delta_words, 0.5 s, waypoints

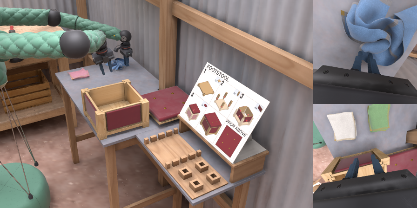R -273 892 1773, 15 98 9, 86 -17 48, 36. L -209 1090 2283, 1 100 0, -49 0 87, 17. Base. Camera 1103, 0 53 85, 100 -1 0

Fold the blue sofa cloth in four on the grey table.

R right 0 L left 1 down 3 away 1 tipaway 0 close 6 B500500500
